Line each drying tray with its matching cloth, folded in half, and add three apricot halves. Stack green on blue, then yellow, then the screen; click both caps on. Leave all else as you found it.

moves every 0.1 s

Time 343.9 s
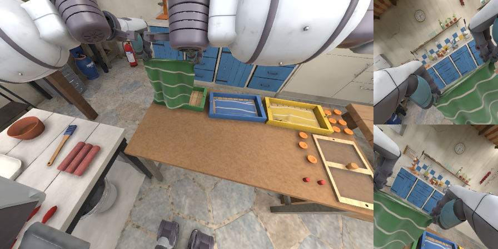C555 R510564370510593536523463590000t520555652i533563655m506559654e612519301 L462564382509593535476537410000t518454652i528441654m506440654e346549296 E515554

hold
hold
hold
hold
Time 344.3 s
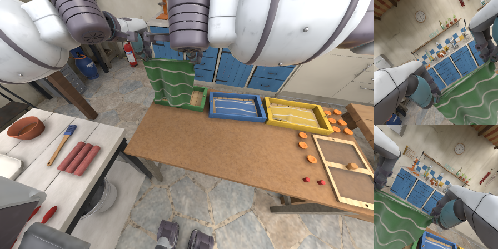C555 R510564370510593536523462590000t520555652i533563655m506559654e612519301 L462564382509593536476537410000t518454652i528441654m506440654e346549295 E515554

hold
hold
hold
hold
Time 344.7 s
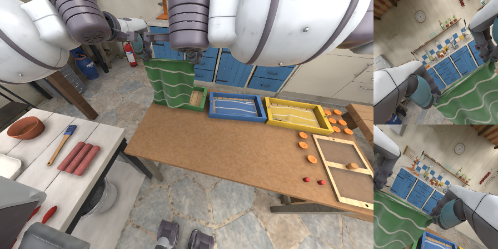C555 R510564370510593536523462590000t520555652i533563655m506559654e612519301 L462564382509593536476537410000t518454652i528441654m506440654e346549295 E515554

hold
hold
hold
hold
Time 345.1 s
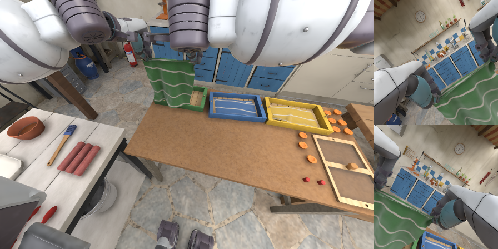C555 R510564370510593536523462590000t520555652i533563655m506559654e612519301 L462564382509593536476537410000t518454652i528441654m506440654e346549295 E515554

hold
hold
hold
hold
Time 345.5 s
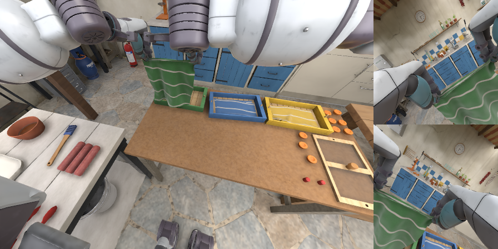C555 R510564370510593536523462590000t520555652i533563655m506559654e612519301 L462564382509593536476537410000t518454652i528441654m506440654e346549295 E515554

hold
hold
hold
hold
hold
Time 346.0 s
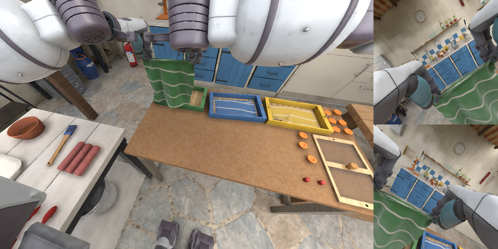C555 R510564370510593536523462590000t520555652i533563655m506559654e612519301 L462564382509593536476537410000t518454652i528441654m506440654e346549295 E515554

hold
hold
hold
hold
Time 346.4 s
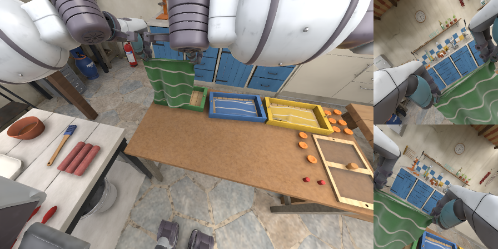C555 R510564370510593536523462590000t520555652i533563655m506559654e612519301 L462564382509593536476537410000t518454652i528441654m506440654e346549295 E515554

hold
hold
hold
R501502499 L499502501
R501503500499500500500 L500504501499500500500
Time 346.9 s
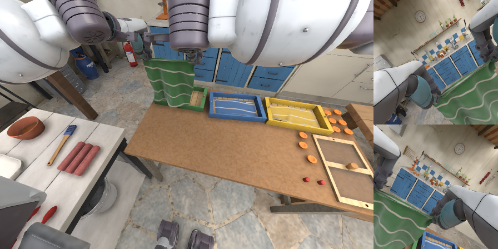C555 R510564369510593536523462590000t520555652i533563655m506559654e612519301 L462564382509593536476537410000t518454652i528441654m506440654e346549295 E515554

R501507500498500501500 L500508501498500500500
R502510502498500501500 L501513502498500500500
R502515502497500501500e501505500 L501518502497500501500
R502516503496500501500 L502522502496500501500
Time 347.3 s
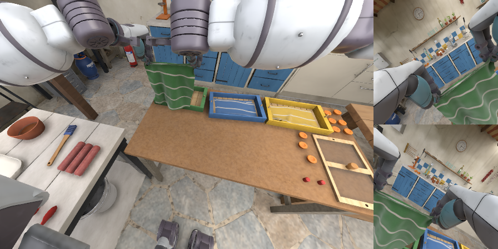C555 R510569370509594533524466591000t520555652i533563655m506559654e612521301 L462569383509594533476534409000t518454652i528441654m506440654e346550296 E515554

R502517503496500501500 L502523503496500501500
R502519503496500501500 L502524503496500501500
R502519502496500501500 L501522502496500501500
R502518503496500501500 L501522502496500501500
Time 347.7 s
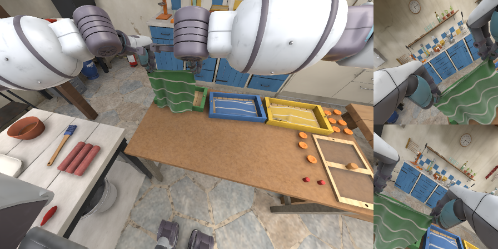C555 R510576371507596528524471593000t520555652i533563655m506560654e612525302 L463579383508596527476529407000t518454652i528441654m506440654e347553297 E515554

R502516505497500501500e502507500 L502520504497500501500
R502516507497500501500e499506501 L503520506497500501500
R503515510497500501500 L503518509497500501500
R503515512 L502515512
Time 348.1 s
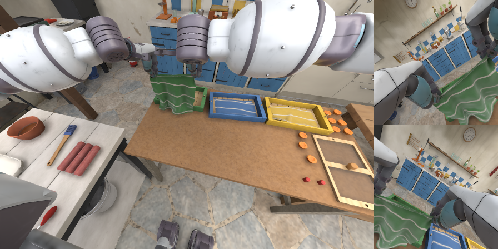C555 R511582374506597524524476594000t520555652i533563655m506560654e612528302 L464586386506597523475524406000t518454652i528441654m506440654e349555299 E515554

R504514514498500501500 L503514513498500500500
R504514514 L503513513498500500500
R505514514498500501500 L503513513498500501500
R504514514498500500500e499506501 L503513513e507504508
